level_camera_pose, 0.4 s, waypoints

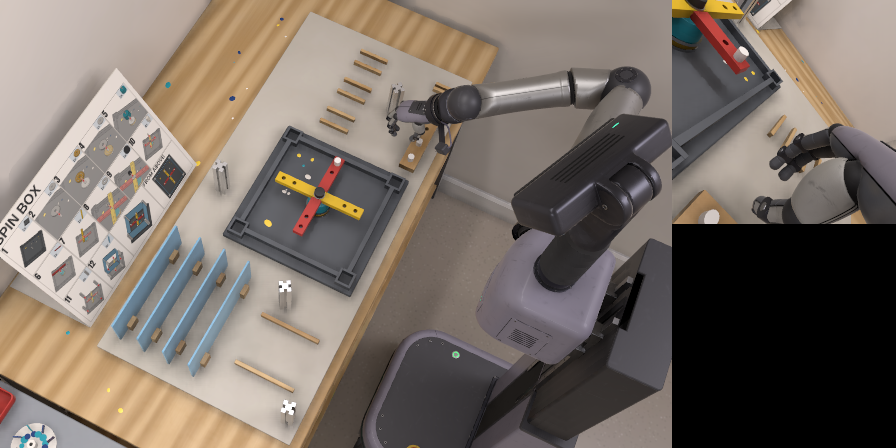R 238 1507 899, -1 100 0, -90 -1 44, 26, tips 13 20 104, 20 59 105, 5 59 105, -8 34 56. Base. Camera 1608, 6 91 41, 100 -6 0
R560877475499600500410499544026t500500500i500500500m500500500r500500500 B500500500

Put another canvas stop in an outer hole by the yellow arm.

R571884480500600500410500544027
